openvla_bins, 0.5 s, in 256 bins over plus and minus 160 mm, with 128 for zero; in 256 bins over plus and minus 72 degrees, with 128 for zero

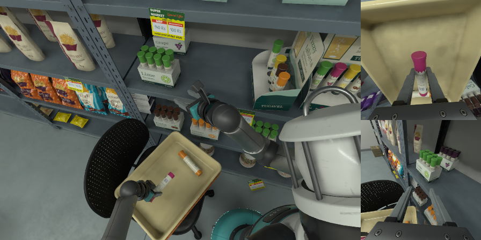R 13 -79 689, -45 -33 83, 81 -54 22, 47. L -105 314 891, 29 32 90, -73 -54 42, 29. Camera 1600, -11 -52 -85

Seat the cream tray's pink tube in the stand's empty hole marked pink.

128 128 128 128 128 128 149 127 124 124 128 129 131 75
